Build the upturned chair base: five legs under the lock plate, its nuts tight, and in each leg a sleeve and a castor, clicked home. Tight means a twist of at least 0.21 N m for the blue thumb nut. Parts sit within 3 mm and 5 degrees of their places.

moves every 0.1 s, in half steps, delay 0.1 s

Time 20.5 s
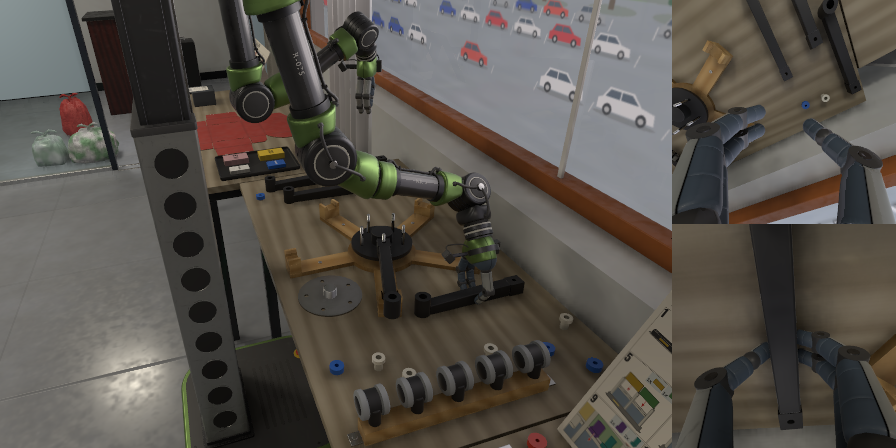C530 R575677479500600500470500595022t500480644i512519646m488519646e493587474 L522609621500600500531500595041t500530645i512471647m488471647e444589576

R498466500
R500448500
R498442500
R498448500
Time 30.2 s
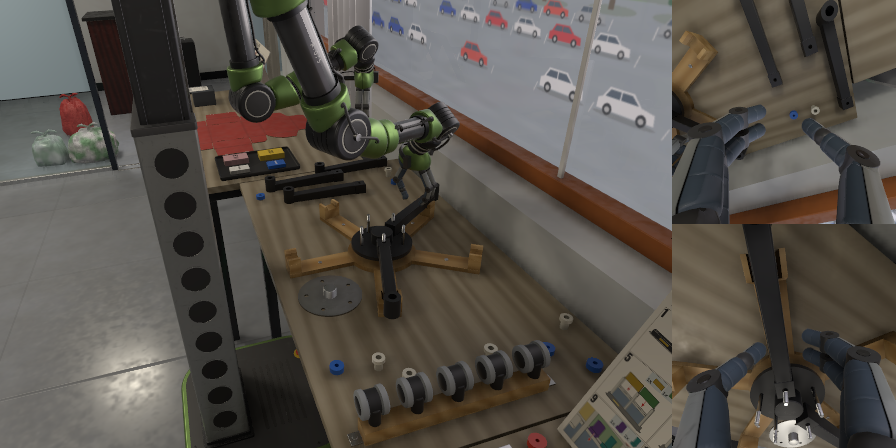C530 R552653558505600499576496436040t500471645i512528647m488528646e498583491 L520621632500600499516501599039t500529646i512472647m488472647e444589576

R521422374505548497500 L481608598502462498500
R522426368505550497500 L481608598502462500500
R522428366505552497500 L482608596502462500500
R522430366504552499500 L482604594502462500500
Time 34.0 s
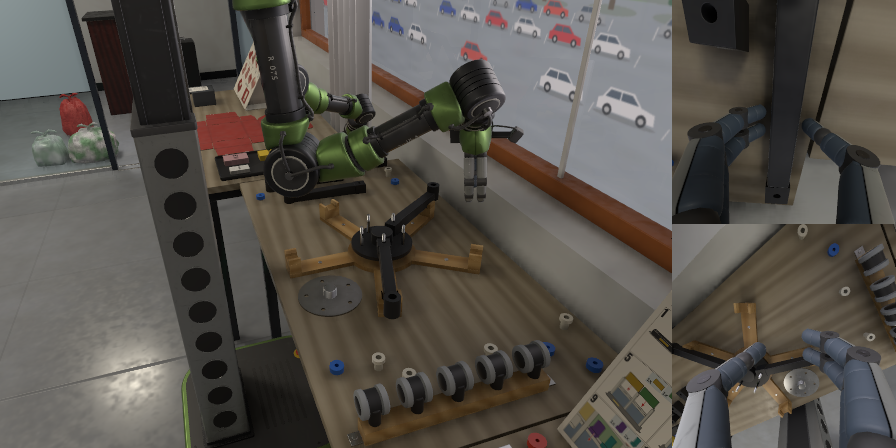C530 R567609478511599503479506402040t500471645i512528647m488528646e479589468 L514677668500600500468500595039t500529646i512472647m488472647e464582598

Lt500495500i500506500m500506500
Lt500495500i500506500m500506500
Lt500495500i500506500m500506500
Lt500495500i500506500m500506500
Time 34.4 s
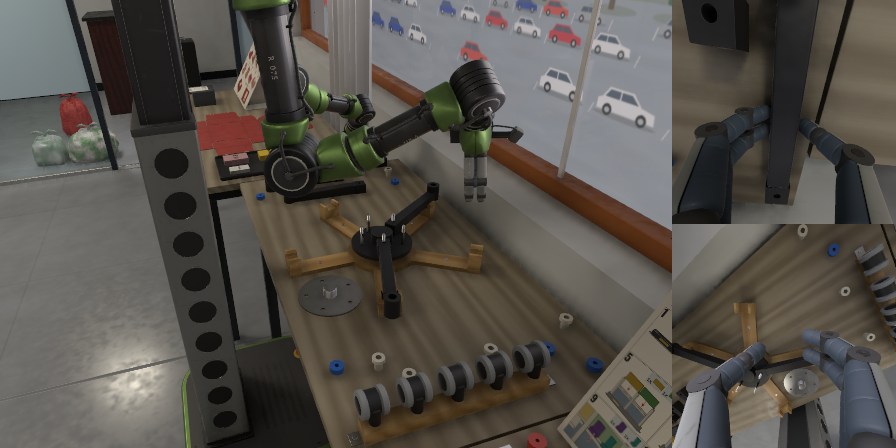C530 R567609478511599503479506402040t500471645i512528647m488528646e479589468 L514677668500600500468500595027t500523646i512478647m488478647e464582598

Lt500493498i500506498m500506498
L498500500t500479490i500517493m500517493
Lt500467481i500526487m500526487
Lt500465479i500528486m500528486
L500496500i500529486m500529486
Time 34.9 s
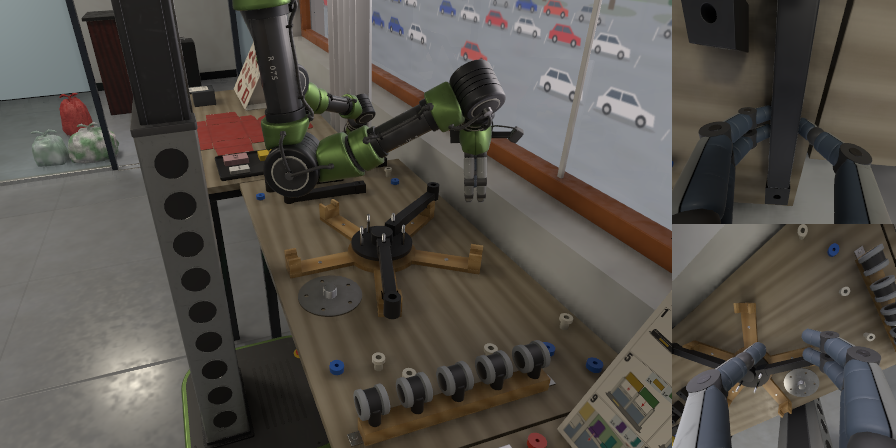C530 R567609478511599503479506402040t500471645i512528647m488528646e479589468 L514677668500600500468500595022t500520645i512481647m488481647e464582598

L500486500t500467481
L498474498t500467482i500530486m500530486
L498456498
L498444498
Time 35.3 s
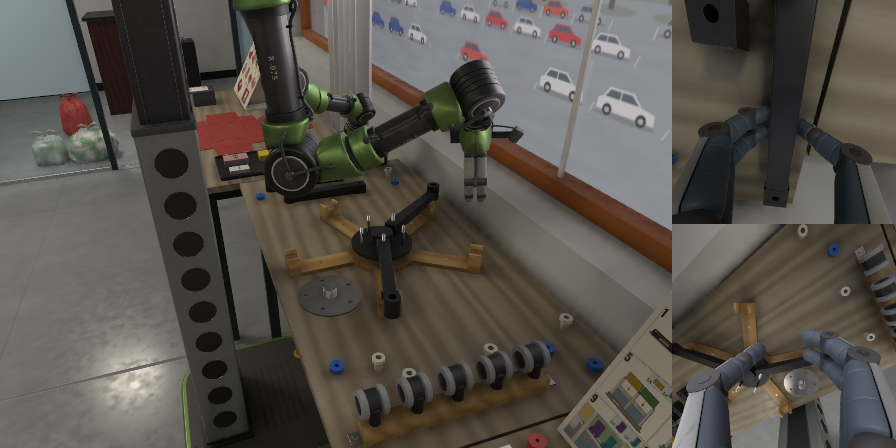C530 R567609478511599503479506402040t500471645i512528647m488528646e479589468 L514675668500600500468500595021t500519644i512481647m488481647e464583597

L498444500
L498454500
L498472500
hold
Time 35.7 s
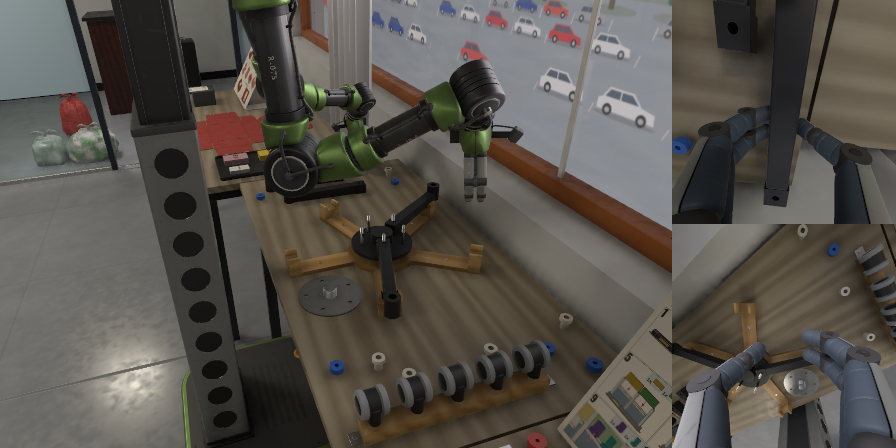C530 R567609478511599503479506402040t500471645i512528647m488528646e479589468 L514667668500600500468500595021t500519644i512481647m488481647e461584594

hold
hold
L496486483500508502500
L493474463500518502500
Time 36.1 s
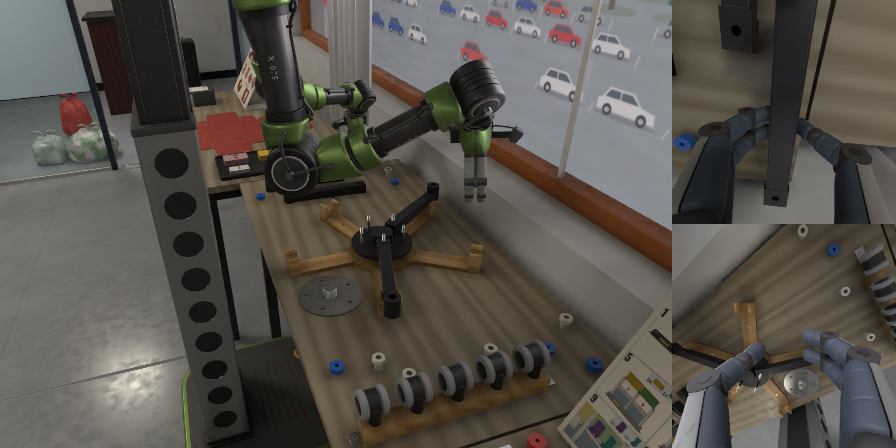C530 R567609478511599503479506402040t500471645i512528647m488528646e479589468 L514665668500600500468500595021t500519644i512481647m488481647e460584594

L490460428499534504500
L487452397499546504500
L485452370497554504500
L483456354497556504500
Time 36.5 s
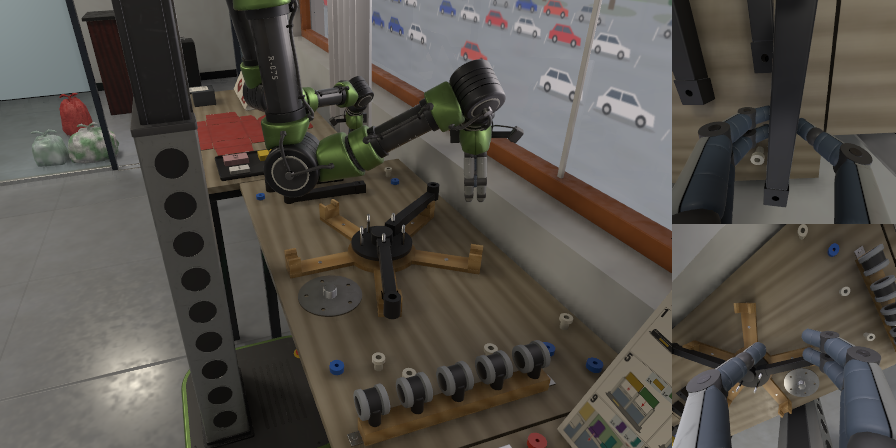C530 R567609478511599503479506402040t500471645i512528647m488528646e479589468 L513659655498600500489500599021t500519644i512481647m488481647e453587585

L480464345496554501500
L481468343496552501500
L481472343496552499500
L481474343496552499500
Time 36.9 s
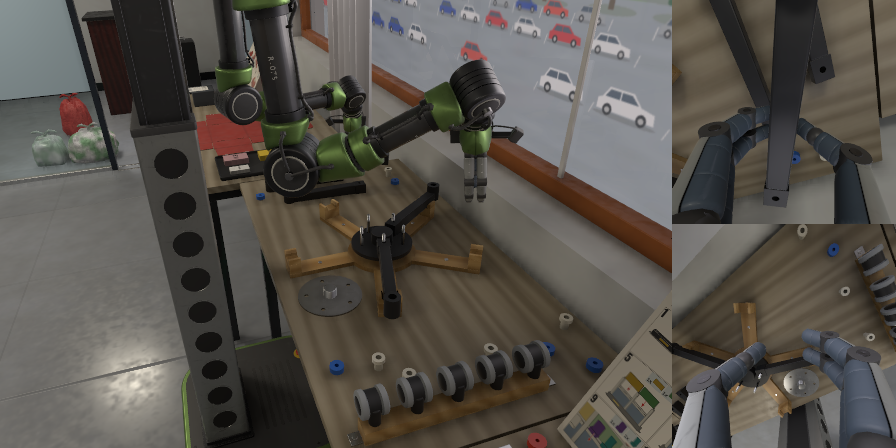C530 R567609478511599503479506402040t500471645i512528647m488528646e479589468 L510653629496600500521501598021t500519644i512481647m488481647e436589572

L479476341496552499500
L479478341494552499500
L481480342494550499500
L481482342494550499500
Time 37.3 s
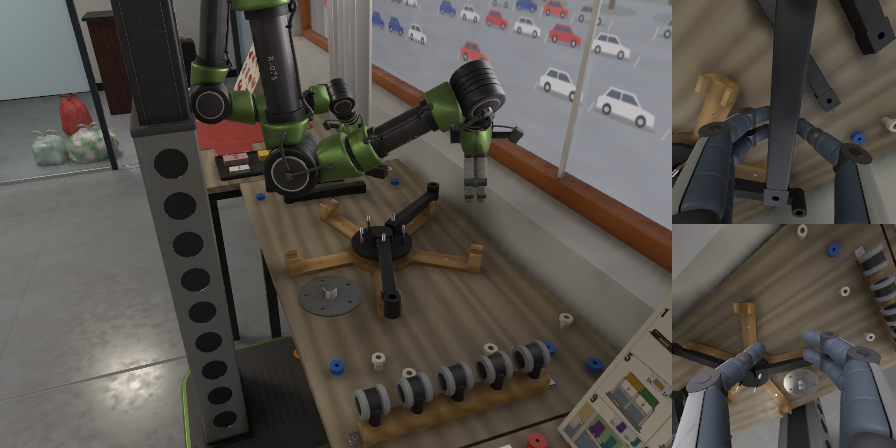C530 R567609478511599503479506402040t500471645i512528647m488528646e479589468 L507648602496600499550502586021t500519644i512481647m488481647e418586569

L481482343494550499500
L480486347496550501500
L483496366496542501500
L486508391496534499500t500468483i500531485m500530485
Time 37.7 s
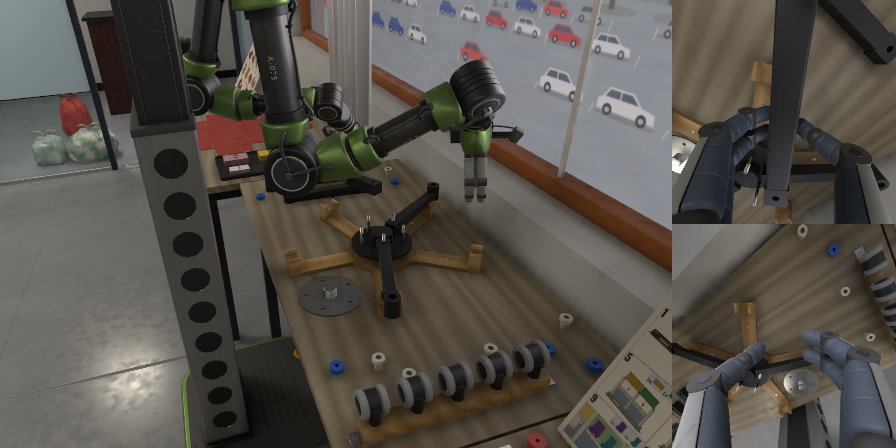C530 R567609478511599503479506402040t500471645i512528647m488528646e479589468 L505646575496600499573504568021t500519644i512481647m488481647e409584578

L490524430496522499500
L495532463
L498526486
L499514496
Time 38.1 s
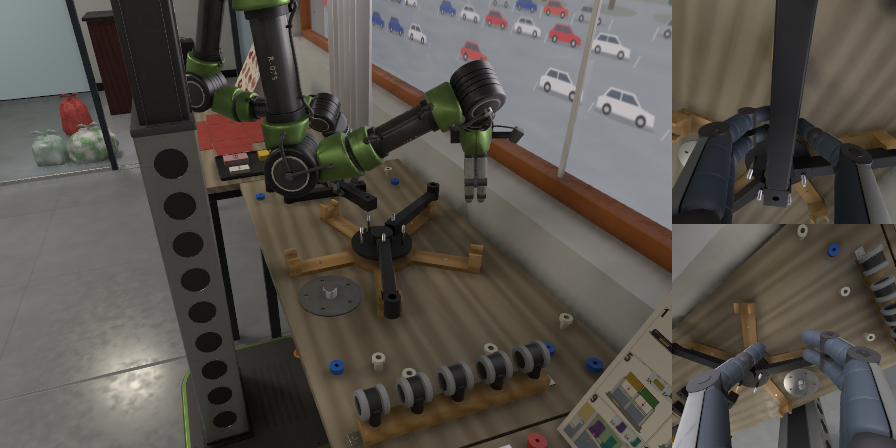C530 R568609478511599503479506402040t500471645i512528647m488528646e479589468 L503650564496600498581504558021t500519644i512481647m488481647e411584585

hold
hold
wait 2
L500496498502500502500
hold
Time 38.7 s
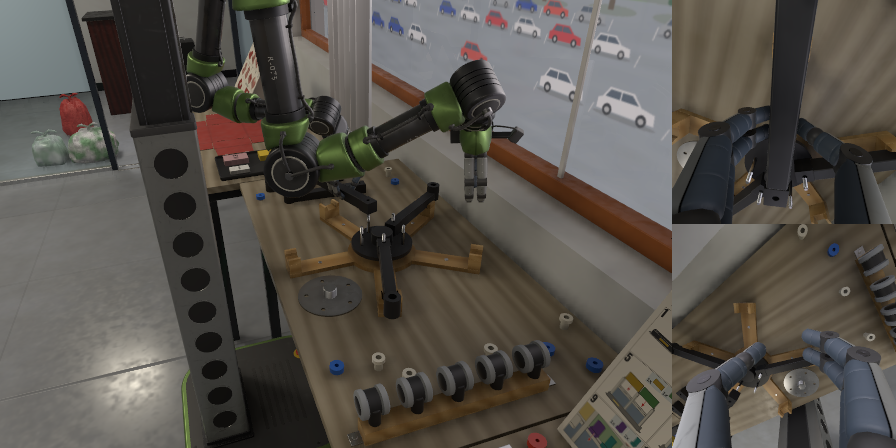C530 R567609478511599503479506402040t500471645i512528647m488528646e479589468 L503651563496600498581505558021t500519644i512481647m488481647e411584585

hold
hold
L498500500
L496504499
L498510500
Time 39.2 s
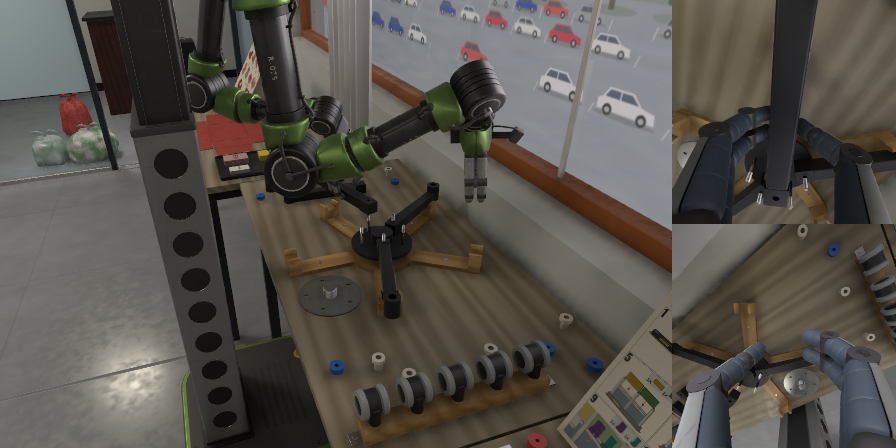C530 R568609478511599503479506402040t500471645i512528647m488528646e479589468 L504651563495600498581505558021t500519644i512481647m488481647e412584585

L498516500
L498520498
L498522500
L498514500
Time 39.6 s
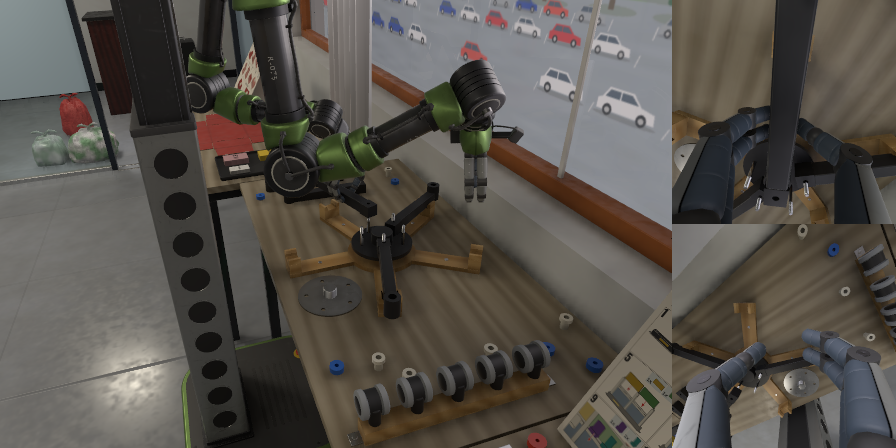C530 R567609478511599503479506402040t500471645i512528647m488528646e479589468 L503654563495600498581505558021t500519644i512481647m488481647e413584585

hold
hold
hold
L498500500
L498506500
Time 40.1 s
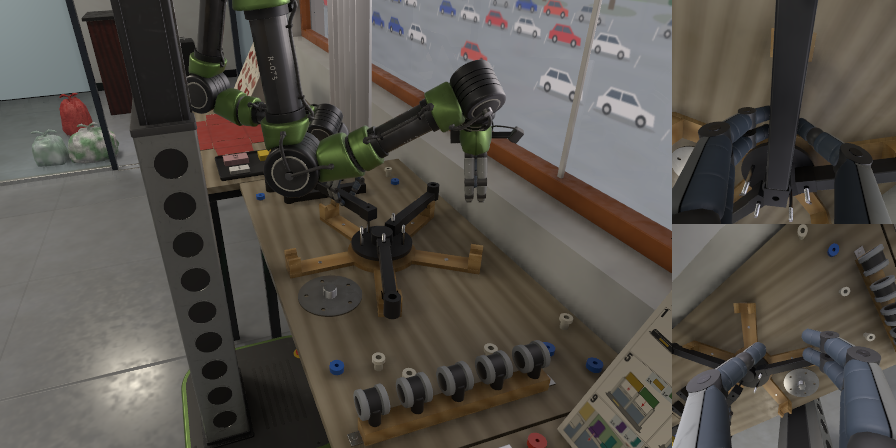C530 R567609478511599503479506402040t500471645i512528647m488528646e479589468 L503656563495600498581505558021t500519644i512481647m488481647e413584585

L498518500
L498528500
L498536500
L498538500
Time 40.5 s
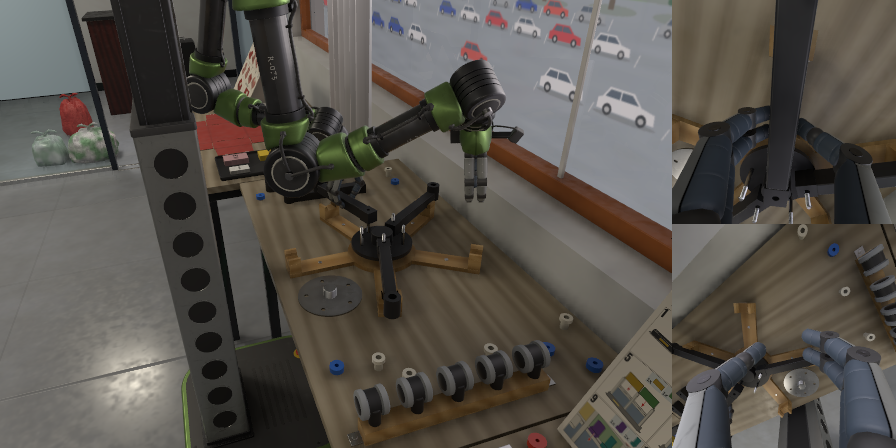C530 R567609478511599503479506402040t500471645i512528647m488528646e479589468 L504658563495600498581505558021t500519644i512481647m488481647e413584585

L498540500t500469484i500531484m500531484
L498536500
L498524500
hold
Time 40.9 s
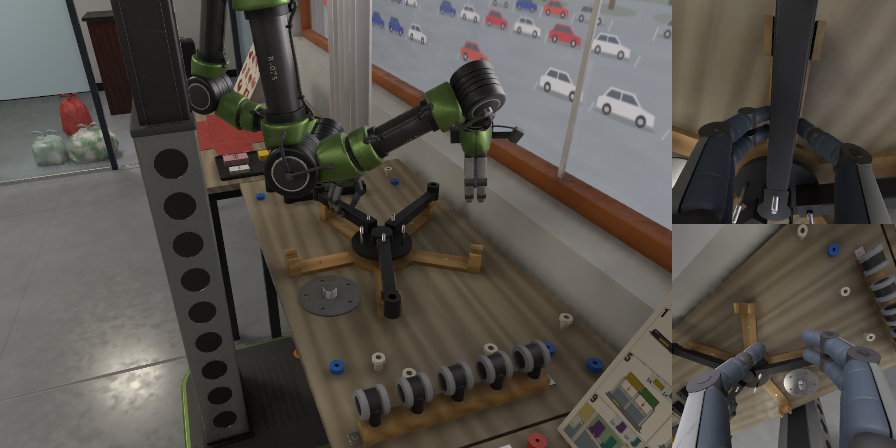C530 R568609478511599503479506402040t500471645i512528647m488528646e479589468 L503666563495600498581505558021t500519644i512481647m488481646e415585584

L498502500
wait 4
L498500502
hold
hold
hold
L498502500t500476489i500524489m500524489
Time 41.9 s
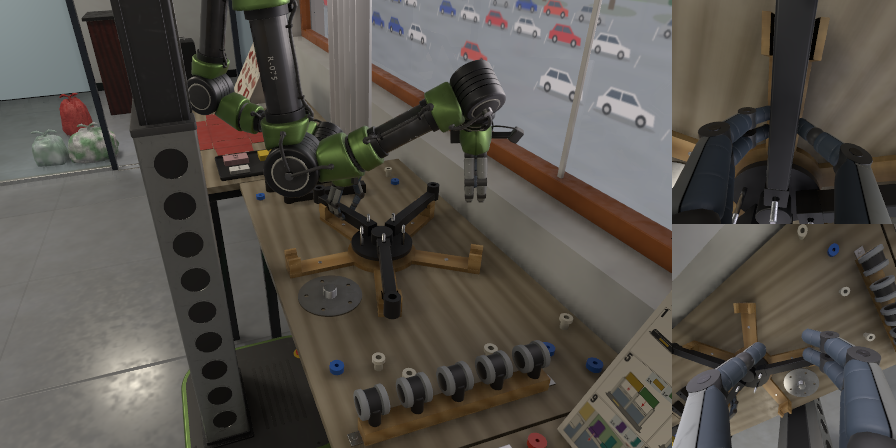C530 R567609478511599503479506402040t500471645i512528647m488528646e479589468 L503667563495600498581505558021t500519644i512481647m488481646e415585584

Lt500491497i500509497m500509497
Lt500501500i500499500m500499500
Lt500502500i500498500m500498500
Lt500503500i500497500m500497500
Lt500504500i500496500m500496500
Lt500507501i500493500m500493500
Lm500495500
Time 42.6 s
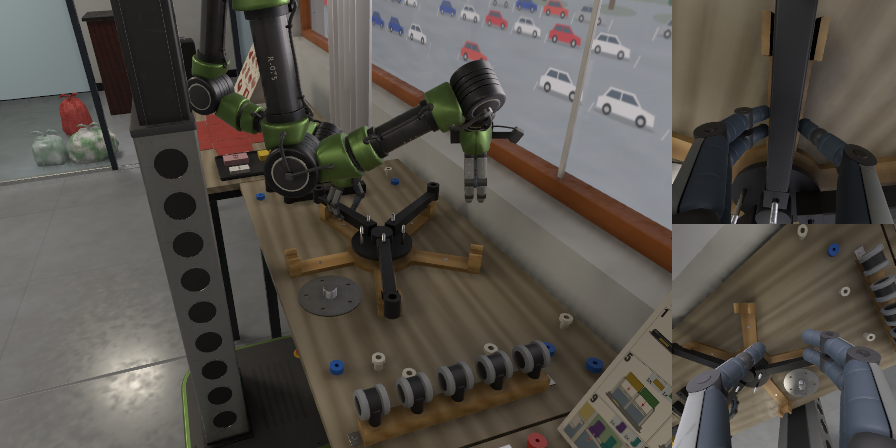C530 R567609478511599503479506402040t500471645i512528647m488528646e479589468 L503667563495600498581505558030t500524644i512476647m488476647e415585584

Li500497500
hold
L498496500
L498478500
L498456502
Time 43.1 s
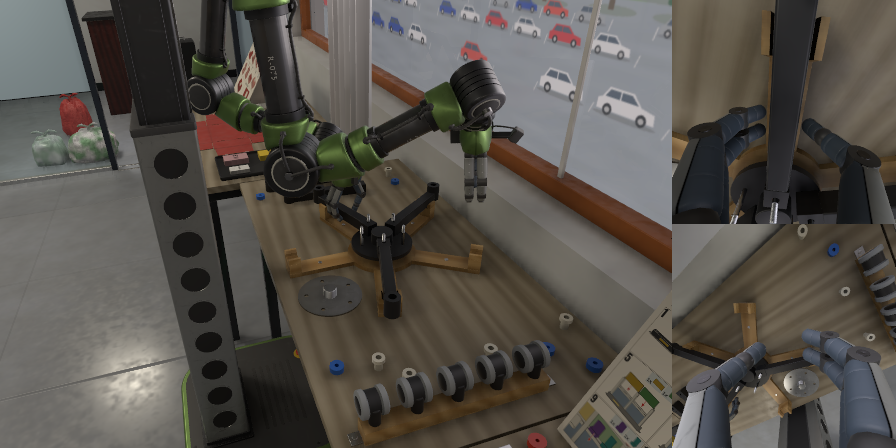C530 R567609478511599503479506402040t500471645i512528647m488528646e479589468 L503667563495600498581505558039t500529645i512472647m488472647e415585584

L498430512500498498500
L498414530500494498500
L497420564500486500500
L496436596502478500500
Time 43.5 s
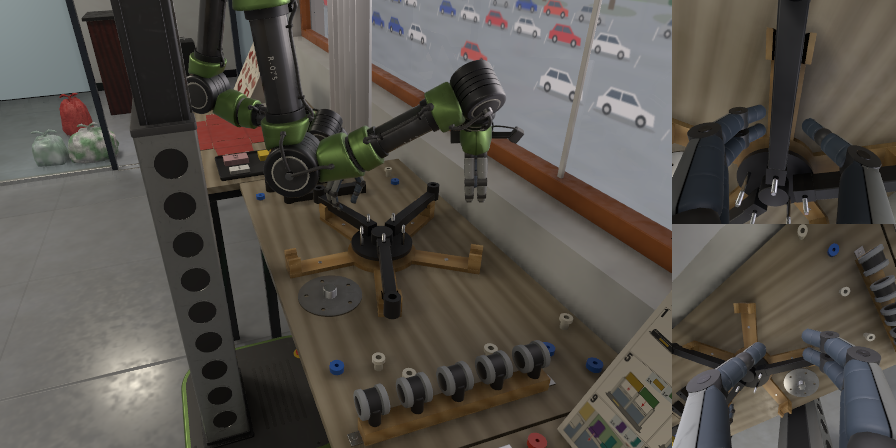C530 R568609478511599503479506402040t500471645i512528647m488528646e479589468 L503657565495600498581505559040t500529645i512472647m488472647e412584584

L496460625502474500500
L496478639502470498500
L497494647502468498500
L496502649504468499500
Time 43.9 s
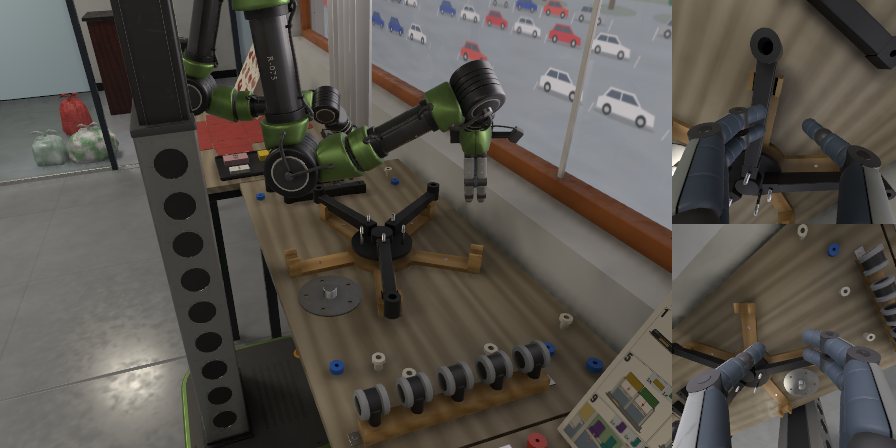C530 R567609478511599503479506402040t500471645i512528647m488528646e479589468 L503649584496600498571505570040t500529645i512472647m488472647e407583575

L496508649504468499500
L497510645504470499500
L497508619504474499500
L495506588504482501500
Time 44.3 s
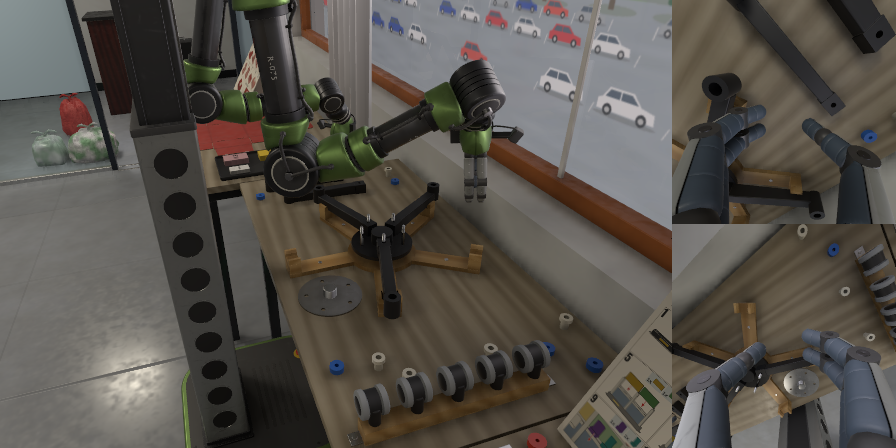C530 R567609478511599503479506402040t500471645i512528647m488528646e479589468 L502649609497600498557504582040t500529645i512472647m488472647e415585564

L497504550504490501500
hold
hold
hold
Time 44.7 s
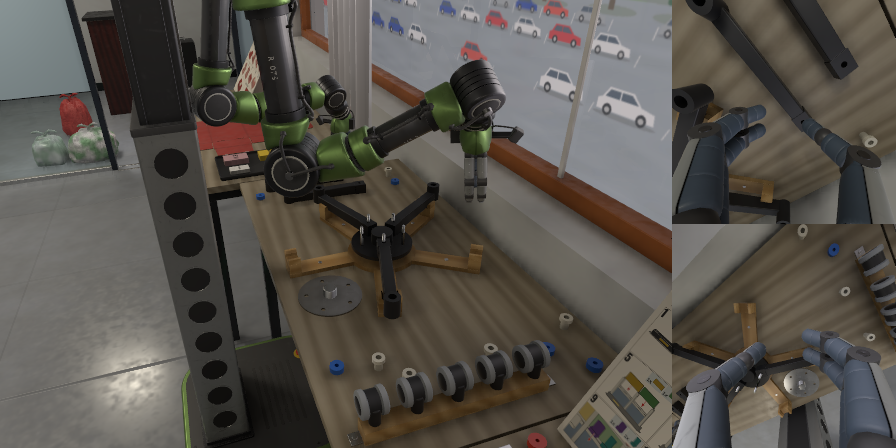C530 R568609478511599503479506402040t500471645i512528647m488528646e479589468 L502650621497600499550503587040t500529645i512472647m488472647e421586563

hold
hold
hold
B500497500
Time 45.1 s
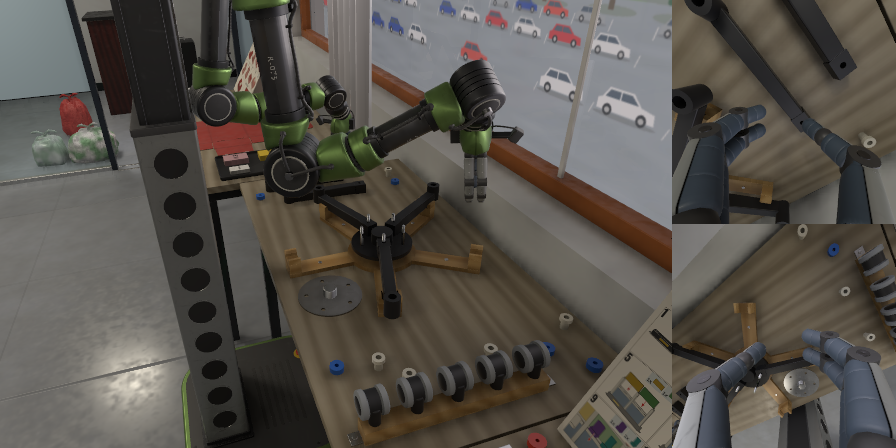C530 R567609478511599503479506402040t500471645i512528647m488528646e479589468 L502650621497600499550502587040t500529645i512472647m488472647e421586563

B498489500
B496477500
B493465501
L499494490 B492455501
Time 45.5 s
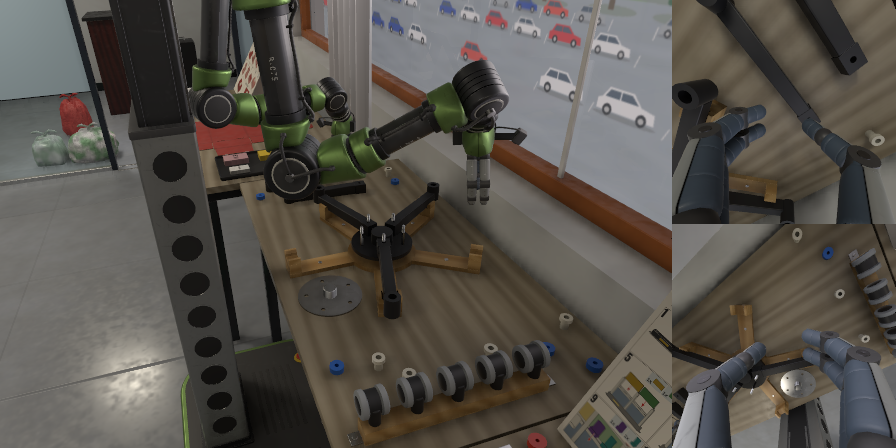C530 R568609473511599503479505402040t500471645i512528647m488528646e479589463 L503651615497600499550503587040t500529645i512472647m488472647e421586558

B490447501
B490442500
B489440501
B489441501
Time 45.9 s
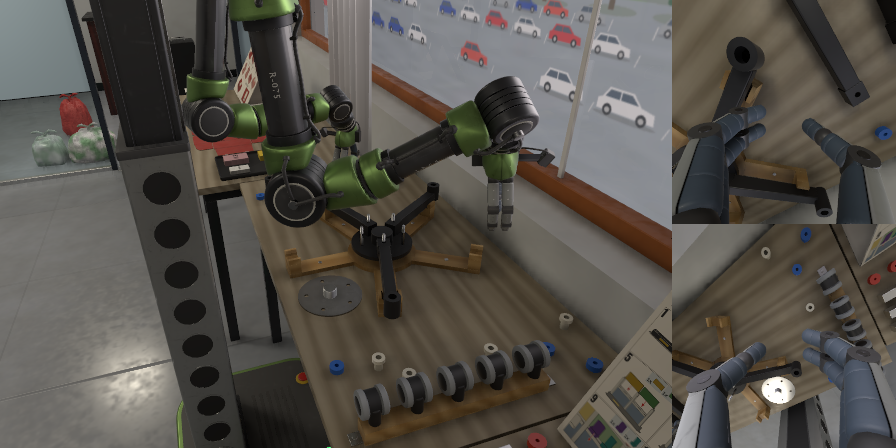C530 R572609447511599504479506402040t500471645i512528647m488528646e482589441 L506650590497600499550502587040t500529645i512472647m488472647e424586536

B490444501
B491449500
B492456500
B494466501
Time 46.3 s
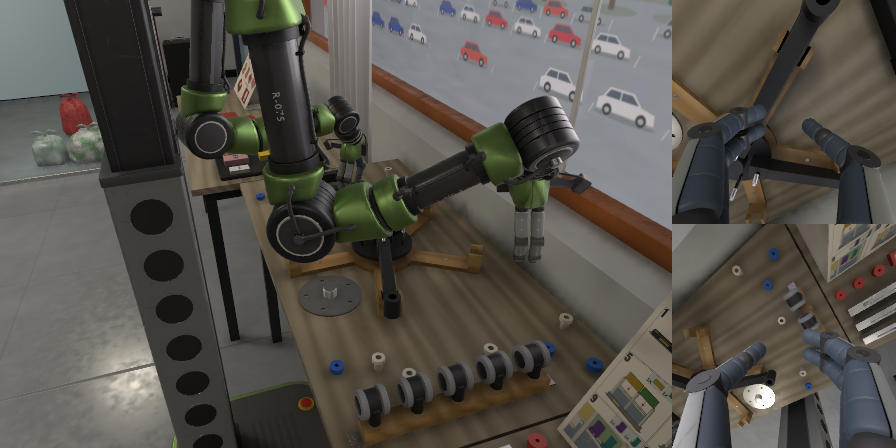C530 R575609423511599504479506402040t500471645i512528647m488528646e486589416 L509650566497600500550502587040t500529645i512472647m488472647e427586510

B496477501
B498489500
hold
hold
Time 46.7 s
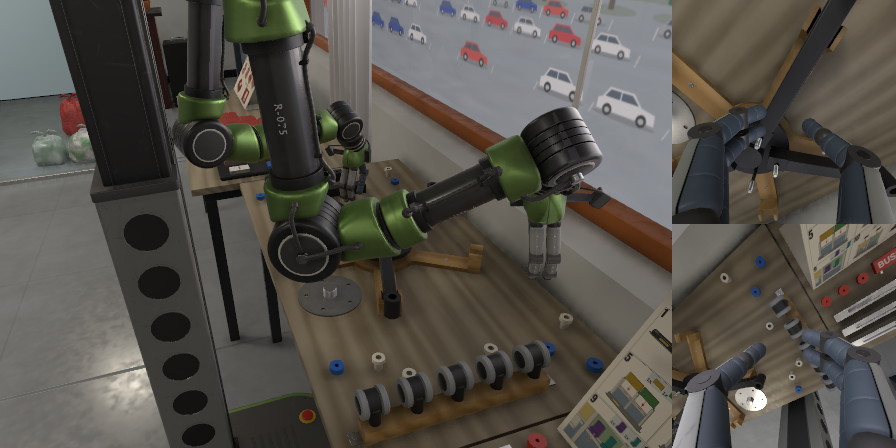C530 R576609414511599504479506402040t500471645i512528647m488528646e487589405 L510650557497600500549502587040t500529645i512472647m488472647e429586499

hold
hold
hold
hold
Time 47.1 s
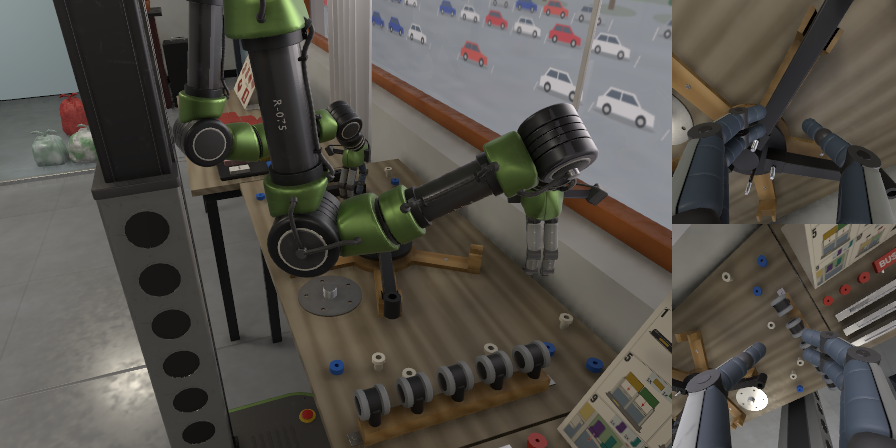C530 R576609416511599503479506402040t500471645i512528647m488528646e487589405 L510650559497600499549502587040t500529645i512472647m488472647e429586500

hold
R498498502
hold
hold
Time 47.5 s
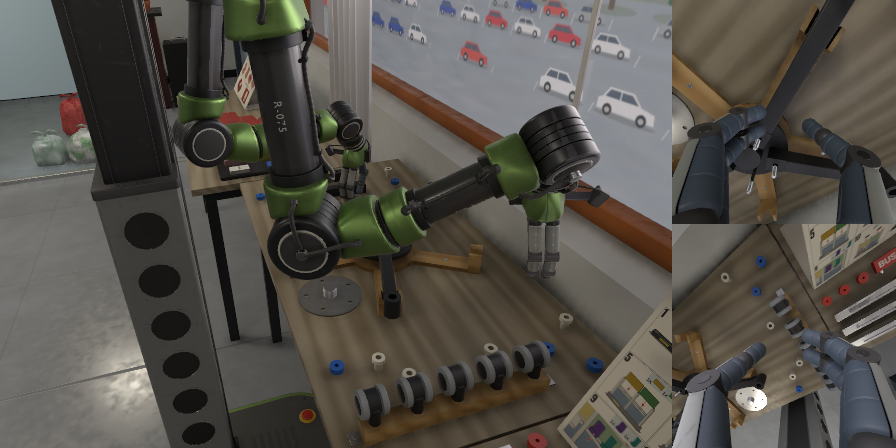C530 R576609415511599504479506402040t500471645i512528647m488528646e487589405 L510650558497600499549502587040t500529645i512472647m488472647e429586499

hold
hold
L489498517500494500500
L480496540500488500500
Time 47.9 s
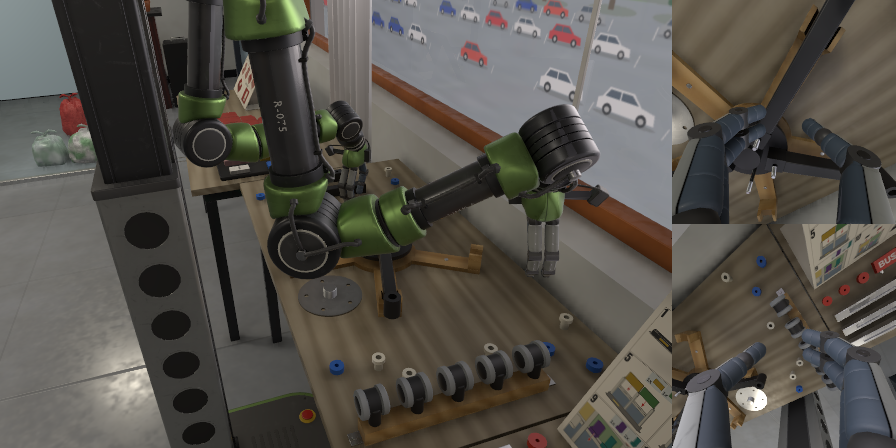C530 R576609415511599503479506402040t500471645i512528647m488528646e487589405 L510650558497600499549502587040t500529645i512472647m488472647e429586499

L467494576500480500500
L454492606502472498500
L443492629502464498500
L437496640502460500500
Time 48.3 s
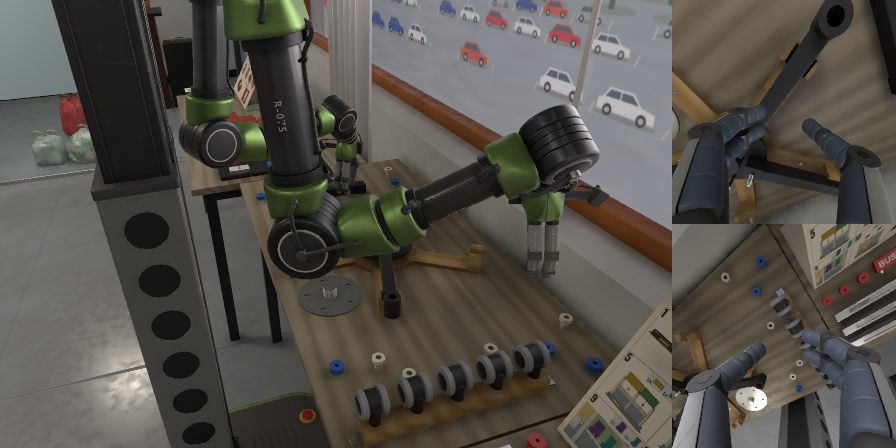C530 R576609415511599504479506402040t500471645i512528647m488528646e487589405 L504649572498600499538502593040t500529645i512472647m488472647e433587499

L434500646502458500500
L434506646502458500500
L432514646502460500500
L434522644502460500500
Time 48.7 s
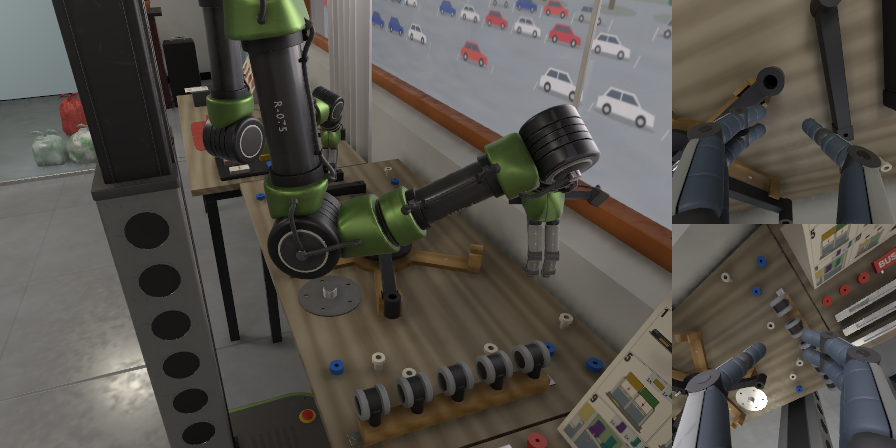C530 R576609415511599504479506402040t500471645i512528647m488528646e487589405 L493650596498600498514502599040t500529645i512472647m488472647e444589505

L434530644504460499500
L435536642504460499500
L437538636504460499500
L443538627502464500500
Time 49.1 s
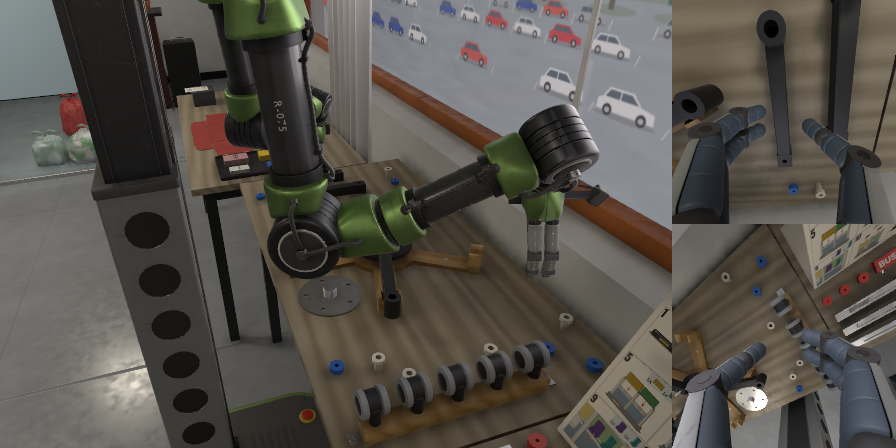C530 R576609415511599504479506402040t500471645i512528647m488528646e487589405 L482656621500600499490501599040t500529645i512472647m488472647e452588522

L455532602502470500500
L467522574502478500500
L480512540
L491504517
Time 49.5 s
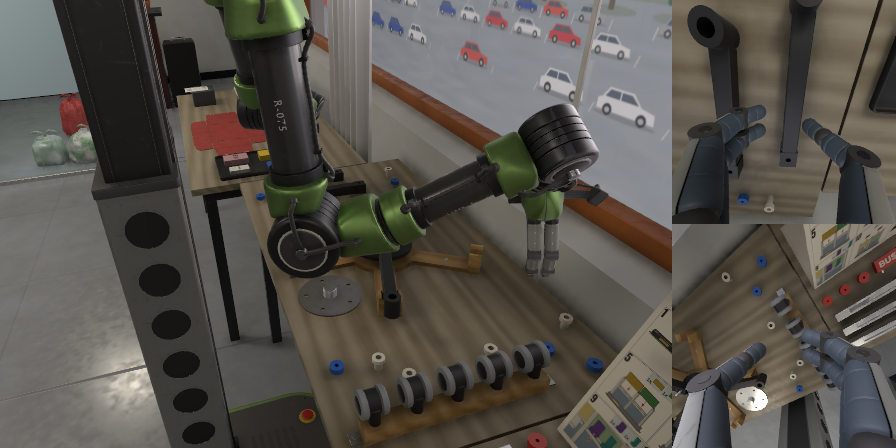C530 R576609416511599503479506402040t500471645i512528647m488528646e487589405 L474661638500600499473501596040t500529645i512472647m488472647e456584540

hold
L498498500502500500500
hold
hold
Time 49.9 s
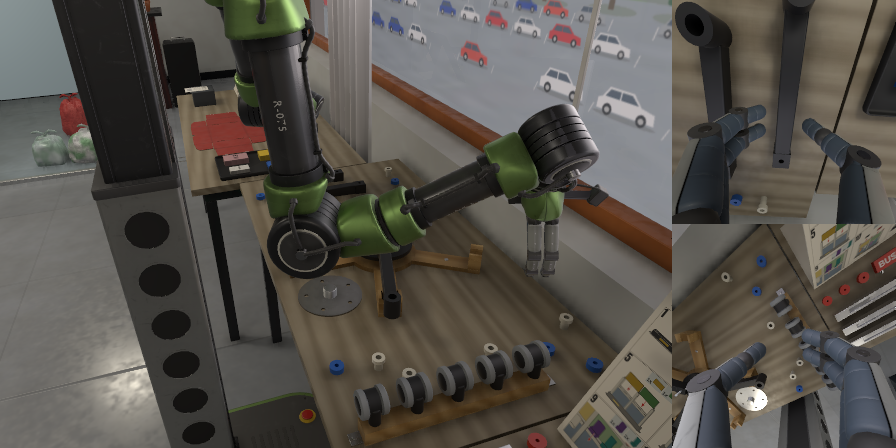C530 R576609416511599503479506402040t500471645i512528647m488528646e487589405 L473662640500600500472500596040t500529645i512472647m488472647e456583542

L500514500
L499532504
L499554504
L497566506
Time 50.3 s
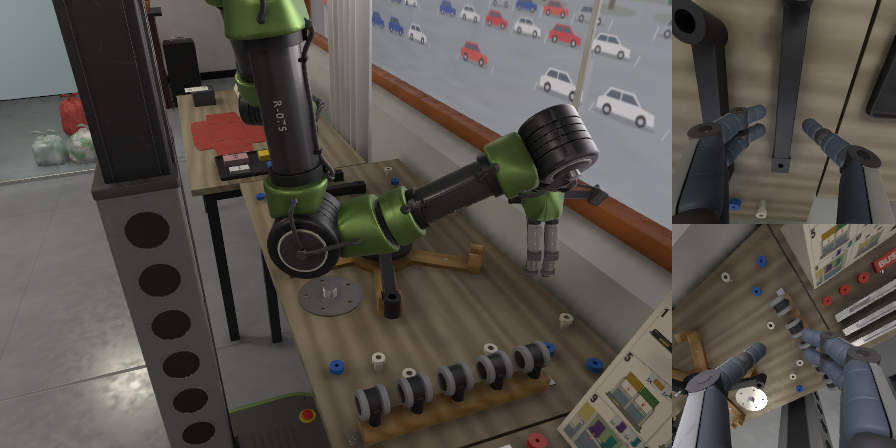C530 R576609416511599503479506402040t500471645i512528647m488528646e487589405 L473665640500600500472500596040t500529645i512472647m488472647e457582543

L498564502
L498552500
L498530498
hold
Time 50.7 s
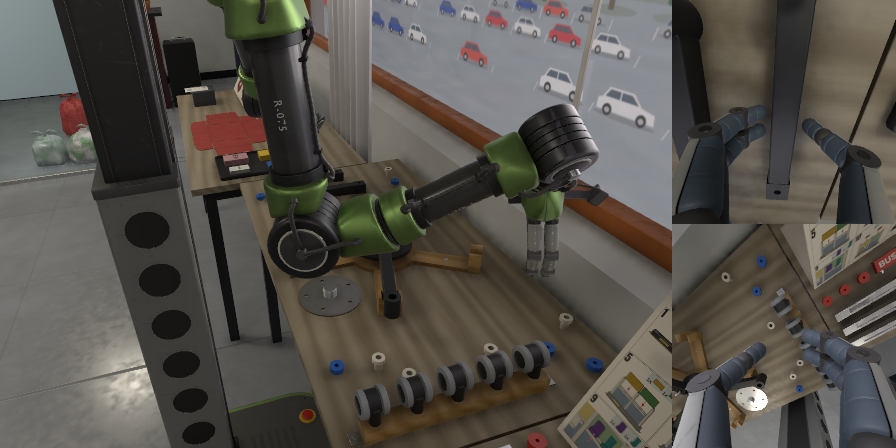C530 R576609416511599503479506402040t500471645i512528647m488528646e487589405 L473676641500600500472500596040t500529645i512472647m488472647e458580550

hold
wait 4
L500496498
hold
hold
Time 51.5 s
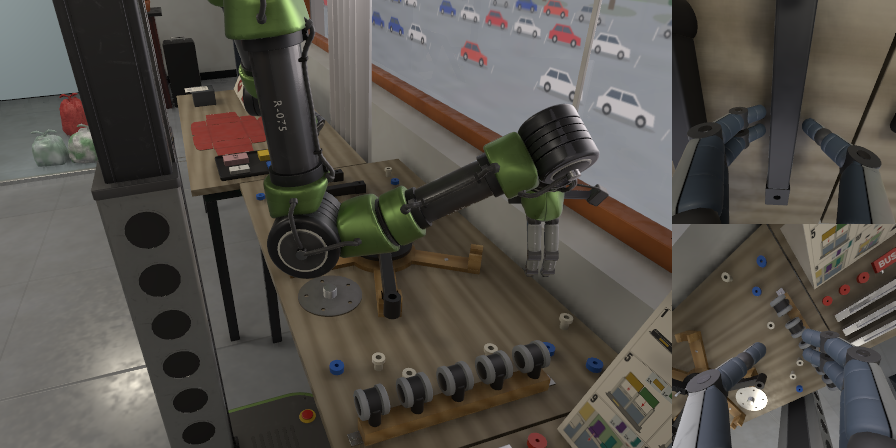C530 R576609416511599503479506402040t500471645i512528647m488528646e487589405 L473677641500600500472500596040t500529645i512472647m488472647e458579551

hold
Lt500496500i500505500m500505500
L498498498t500495500i500506500
Li500506500m500505500
Lt500495500i500506500m500505500
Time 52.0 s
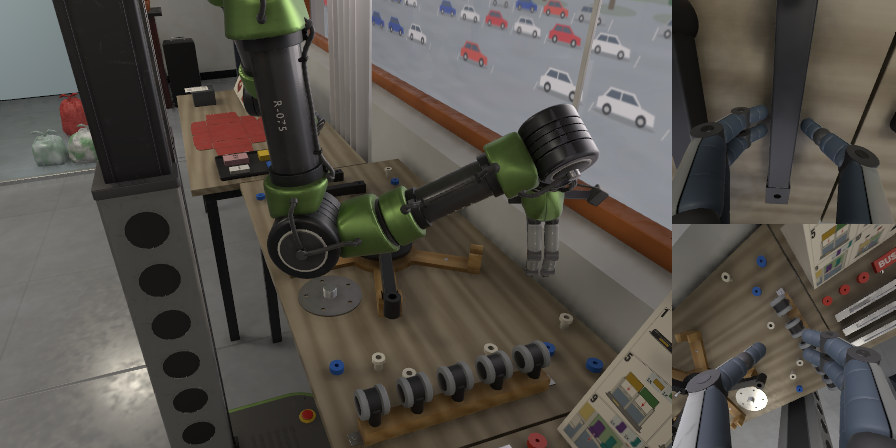C530 R576609416511599503479506402040t500471645i512528647m488528646e487589405 L473676641500600500472500596034t500526645i512475647m488475647e458579550

Lt500496500i500506500m500505500
Lt500496500i500506500m500505500
Lt500501500i500501499m500502500
Lt500487495i500511496m500510496
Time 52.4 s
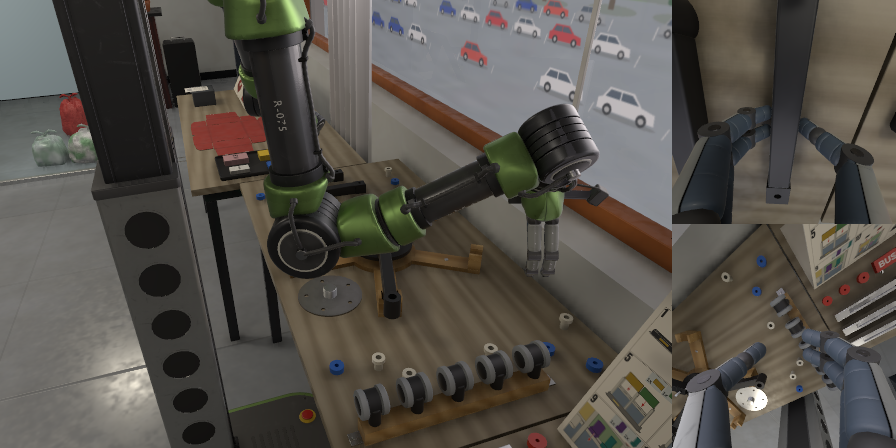C530 R576609416511599503479506402040t500471645i512528647m488528646e487589405 L473676641500600500472500596025t500523646i512480648m488480647e458579550

Lt500473487i500521491m500520491
Lt500464479i500529486m500528486
Lt500466481m500527488
L498486498t500467482m500527487
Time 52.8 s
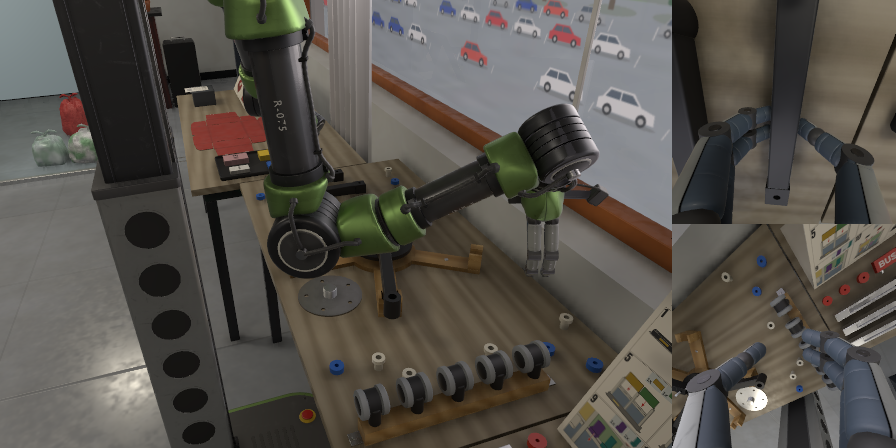C530 R576609416511599503479506402040t500471645i512528647m488528646e487589405 L473677641500600500472500596021t500520644i512481646m488481646e458579550

L498474498t500468483
L498454498m500528487
L500442498
L500442498
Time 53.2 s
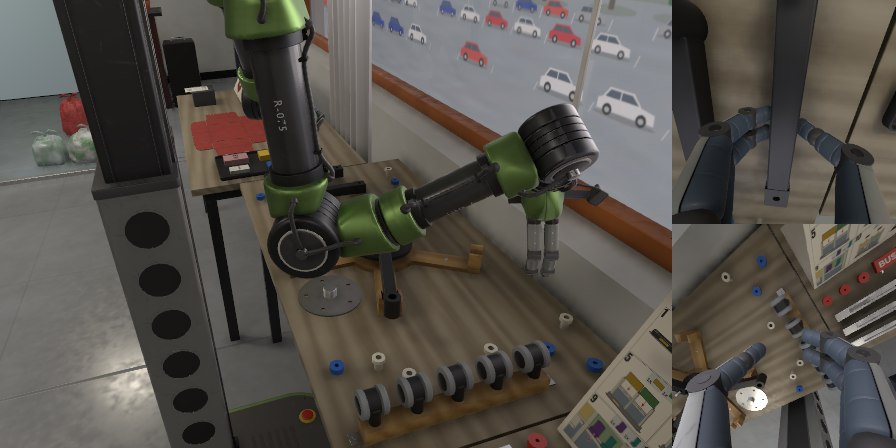C530 R576609416511599503479506402040t500471645i512528647m488528646e487589405 L473672641500600500472500596021t500520644i512481646m488481646e458580548

L500454498
L498470498
L498486498
hold
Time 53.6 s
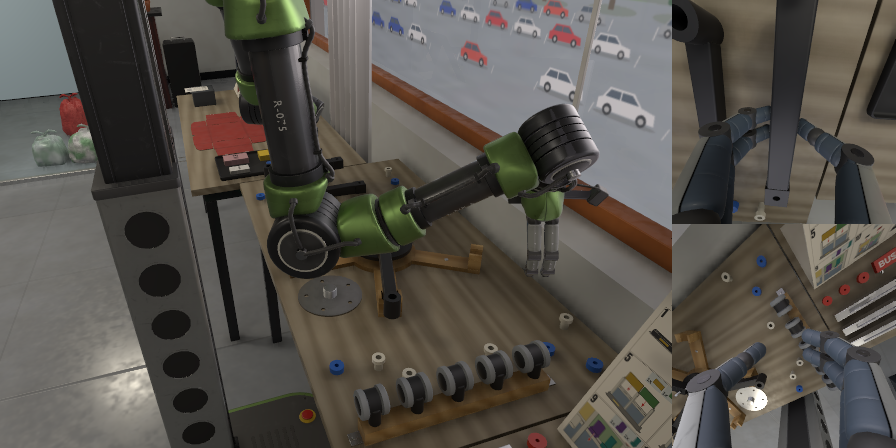C530 R576609416511599503479506402040t500471645i512528647m488528646e487589405 L473665640500600500472500596021t500520644i512481646m488481646e457582544

hold
L503490482
L506480460500498502500
L513468425501496504500
L517456395501496504500
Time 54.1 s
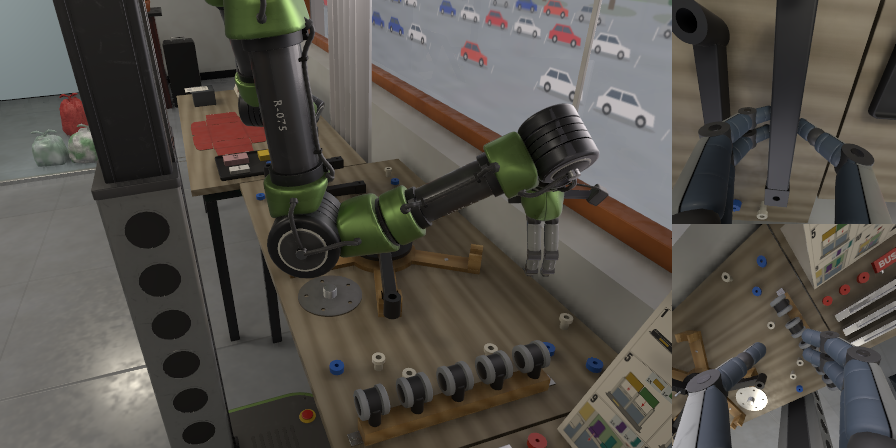C530 R576609416511599503479506402040t500471645i512528647m488528646e487589405 L474664638500600500472500596021t500520644i512481646m488481646e456583541

L523448374501494506500
L524444362501494506500
L525446358499494506500
L523450356499494506500
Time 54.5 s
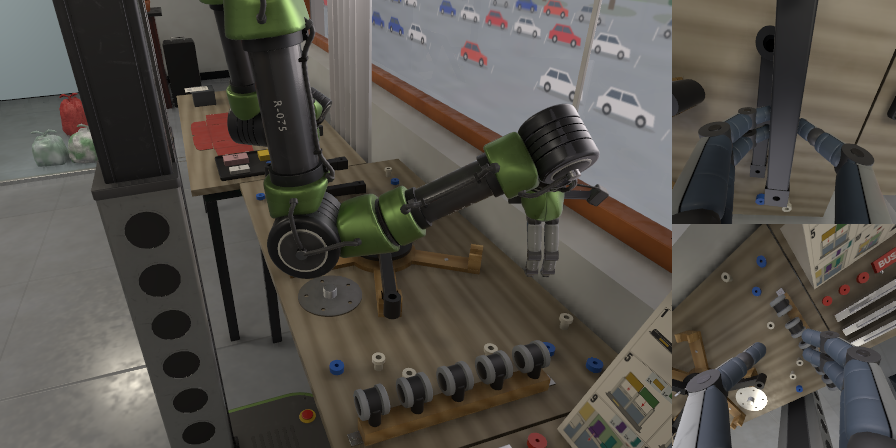C530 R576609415511599503479506402040t500471645i512528647m488528646e487589405 L478656619496600501469498595021t500520644i512481646m488481646e453588522

L526454354499494506500
L526460352499494506500
L526470352499494506500
L524478350499496506500
